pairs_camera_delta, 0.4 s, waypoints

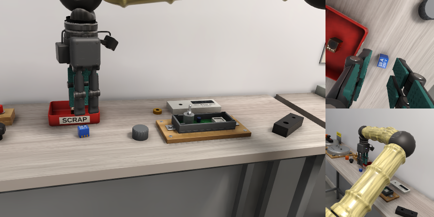R -175 -14 628, -9 91 41, 48 40 -78, 36. Camera 1183, 7 -91 -40

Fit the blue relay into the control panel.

position x=-4 y=+46 z=+11 rotation rx=-0.2 ry=-1.5 rz=-0.9
